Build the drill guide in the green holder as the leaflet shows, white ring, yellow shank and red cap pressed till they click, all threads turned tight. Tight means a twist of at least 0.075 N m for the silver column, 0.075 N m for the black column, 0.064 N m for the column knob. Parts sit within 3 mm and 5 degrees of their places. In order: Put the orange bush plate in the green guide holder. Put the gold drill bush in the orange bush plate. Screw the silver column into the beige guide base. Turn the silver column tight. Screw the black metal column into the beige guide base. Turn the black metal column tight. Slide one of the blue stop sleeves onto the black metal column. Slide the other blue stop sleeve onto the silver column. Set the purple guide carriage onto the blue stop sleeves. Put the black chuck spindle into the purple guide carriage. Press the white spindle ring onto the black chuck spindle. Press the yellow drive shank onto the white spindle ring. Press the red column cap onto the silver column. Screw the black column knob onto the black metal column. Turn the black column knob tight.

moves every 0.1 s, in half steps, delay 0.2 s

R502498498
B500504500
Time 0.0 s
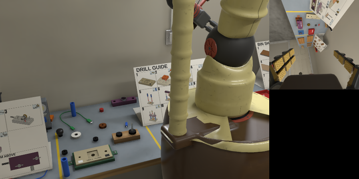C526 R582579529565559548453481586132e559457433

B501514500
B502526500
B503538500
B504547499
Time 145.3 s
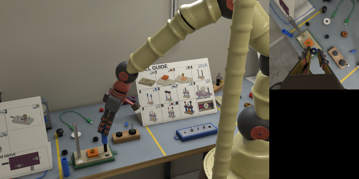C526 R465662474464593511529500596022e571533443

R504528498
hold
R504500498
hold
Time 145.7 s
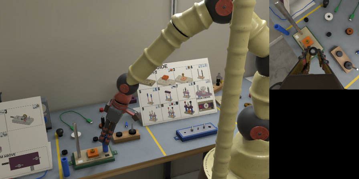C526 R465672474464592511529500596022e565536445

hold
R504496498500500500512
hold
hold
R504496498
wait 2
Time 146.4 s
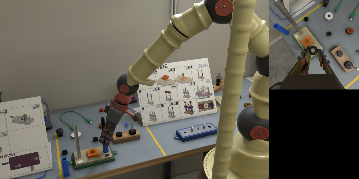C526 R466672474464593511529500596025e564536445

hold
hold
R502484500500500502510
R502470498
R502446498
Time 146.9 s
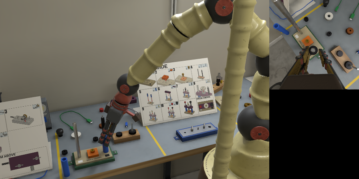C526 R466672474464593511529500596034e564536445

R504426498
R502406500
R502394500
R502388500
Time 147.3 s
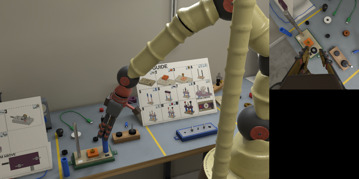C526 R465664474463592511529500596037e570533443

R496394496500500498500
R473416479500496498500
R448444459500490498500
R429474442500488498500
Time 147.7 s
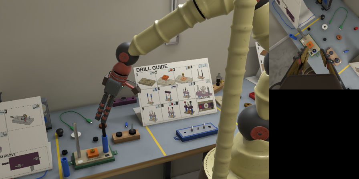C526 R465640474463592511528500596044e581528440

R419492436500486498500
R417502434498484500500
R419510434498484500500
R431534441500486500500
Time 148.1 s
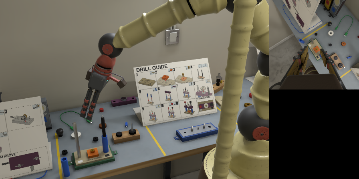C526 R451633463464593508521499598044e572529440

R442556451500488502500
R458578464498492502500
R469590472498494502500
R481590481
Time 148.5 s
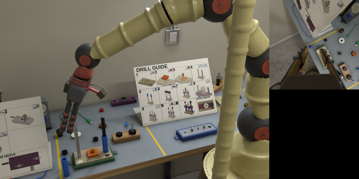C526 R435640451465593505511499599044e556534439

R487578487500496502500
R496554492
R502532496
R506512500
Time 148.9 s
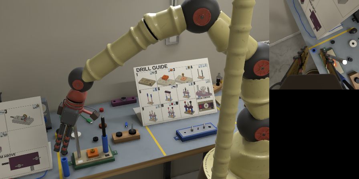C526 R429659446465594503507500600044e545541438

hold
hold
hold
R502510498
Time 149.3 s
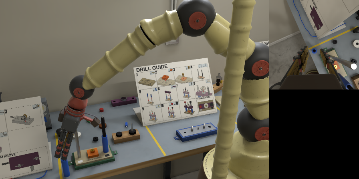C526 R429664446464593503507500600044e543543438

R502524498
R504544498
R502554500500500502500
R504548500
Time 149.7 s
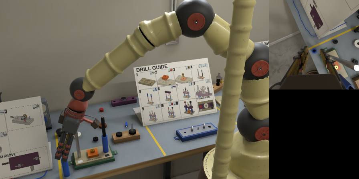C526 R429667446464593502507500600044e542544438

R504530500
R504510498
hold
hold
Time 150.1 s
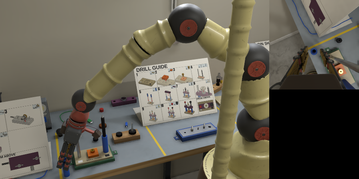C526 R429677446464593502507500600044e538548439

hold
R502498500500500500469
hold
hold
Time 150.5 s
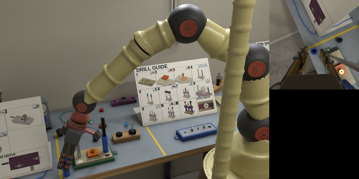C526 R429677446464593502507500600044e538548439

hold
hold
hold
R502496498
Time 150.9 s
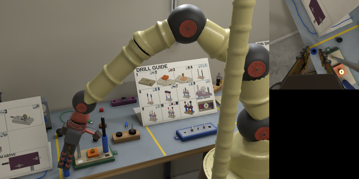C526 R429678446464593502507500600028e537548439

hold
hold
hold
hold
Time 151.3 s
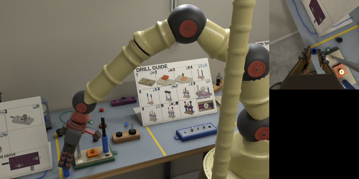C526 R429678446464593502507500600022e537548439

hold
R502488500
R502476500
R502454498
R504434498
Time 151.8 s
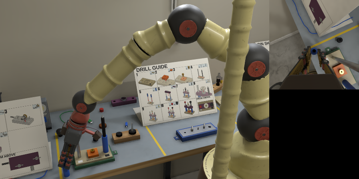C526 R429677446464593502507500600022e538548439

R504410502
R508398508500502500500
R511394519500504500500
R515396529500506498500
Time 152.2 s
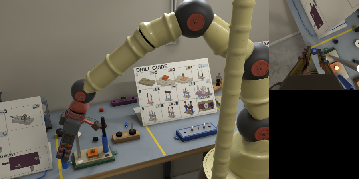C526 R429665446463593502507500600022e543543438

R516396535500506498500
R516396537500506498500
R518398539500508500500
R522406543502508500500
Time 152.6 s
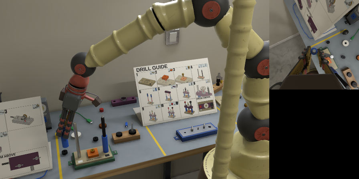C526 R432643452464593503510500599022e553536439

R527438551502510498500
R527472555502510498500
R518504537500508498500
R507514514
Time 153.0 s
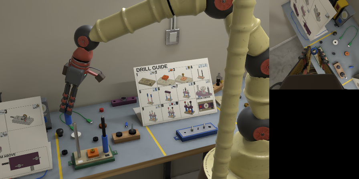C526 R436625461464593506516500599022e561531441

R502512498
hold
R506496498
hold
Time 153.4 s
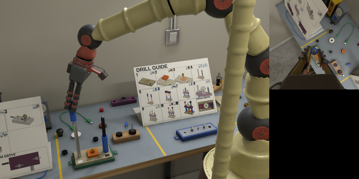C526 R438627466465594507519500598022e561531442

hold
hold
R504506498
R506514496500500502500
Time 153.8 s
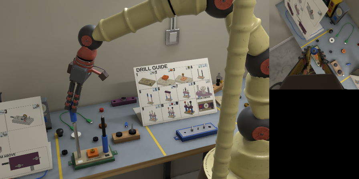C526 R438627466465593507519500598022e561531442

R506512498
hold
R502498498
hold
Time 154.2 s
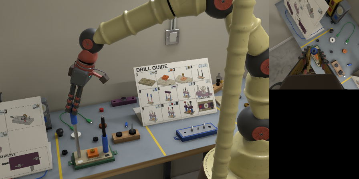C526 R439630466465593507519500598022e561532442

R502500498
hold
R506498500
R504498500
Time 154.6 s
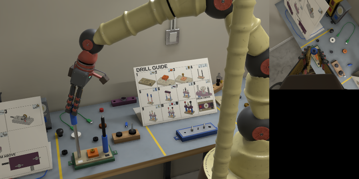C526 R438630466465593507519500598022e561532442

hold
hold
hold
R504508498
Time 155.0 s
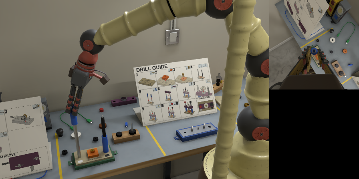C526 R439631466464593507519500598022e561532442

R504522498
R502546498
R502566498
R504584498
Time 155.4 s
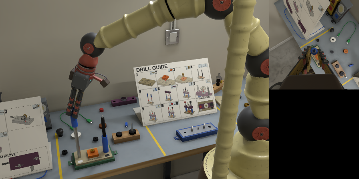C526 R439634466464593507519500598022e560532442

R504590498
R504592500
R504590500
R504580498
